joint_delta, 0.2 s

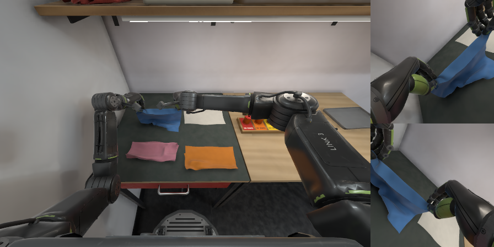R joints 85 14 -99 85 -145 58 -103, 609 36 957, 25 6 -97, 94 23 25, 0, tips 16 43 123, 22 55 125, 4 53 124, -12 49 122, -28 52 110. L joints 31 9 3 98 21 -80 -12, 601 229 956, 24 -6 -97, -94 24 -25, 0, tips 16 -44 122, 21 -59 125, 4 -57 124, -13 -55 122, -28 -56 109. Torso joints 448. Base. Head 0 49. Camera 103 1 1414, 66 0 -75, 0 -100 0

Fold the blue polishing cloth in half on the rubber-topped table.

R513508506526498516508500t501509497i499492497m500499499r500500500 L506533475520524494538500t501494497i500506498m500501499r500500500l500500500 B500500500
